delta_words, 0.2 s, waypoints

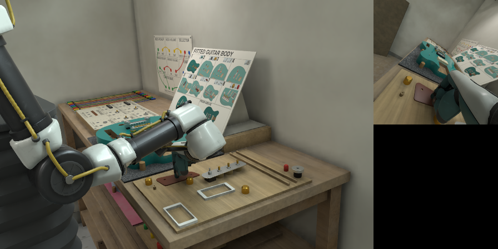R -54 411 856, -19 94 29, -28 -33 90, 0, tips 21 44 80, 17 46 124, 6 44 74, -10 40 66, -23 38 59. Base. Camera 1272, -2 30 95, 100 7 0

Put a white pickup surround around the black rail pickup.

R left 7 down 1 near 5 tipaway 0t501501501i500501500m500500500r500500500l500500501 B500500500
